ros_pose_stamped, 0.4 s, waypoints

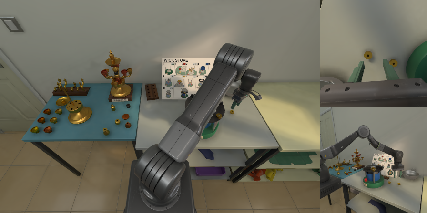R 547 -491 874, 0 0 -100, -59 81 0, 46. Base. Head 0 48. Camera -89 -3 1575, 67 0 -75, 0 -100 0
pose: {position: {x: 0.5465, y: -0.4907, z: 0.8740}, orientation: {x: 0.308, y: -0.951, z: -0.002, w: 0.001}}
gripper: {position: 0.0463}
base: {forward: 0.0000, left: 0.0000, turn_left: 0.000}
head: {pan: 0.001, tilt: 0.839}

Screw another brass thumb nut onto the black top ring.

pose: {position: {x: 0.5600, y: -0.5044, z: 0.8244}, orientation: {x: 0.337, y: -0.942, z: 0.000, w: 0.001}}
base: {forward: 0.0000, left: -0.0001, turn_left: 0.000}
